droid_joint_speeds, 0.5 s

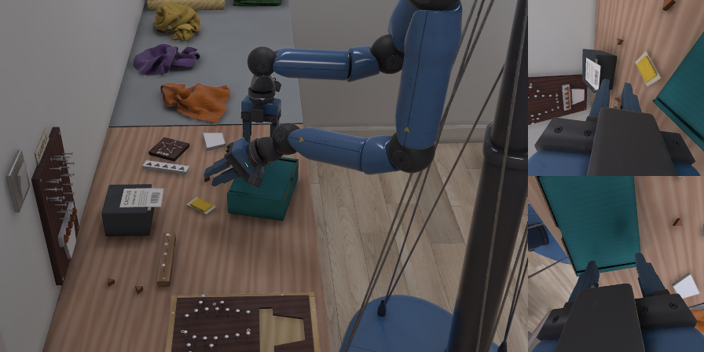R joints -23 16 80 8 -93 -71, 495 -4 122, -1 14 -99, 100 9 0, 60. L joints -16 -5 87 -40 -35 -37, 562 162 114, 82 15 -56, -54 -15 -83, 22. Torso joints 843. Base. Camera -52 1534 1173, 27 -77 -58, -95 -32 -1

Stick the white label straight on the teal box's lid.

[0.00, -0.01, 0.02, 0.00, 0.00, 0.00, 0.52, 0.22, 0.42, -0.77, -1.12, 0.26, 1.05, 0.77, 0.000, 0.000, 0.000, 0.000]
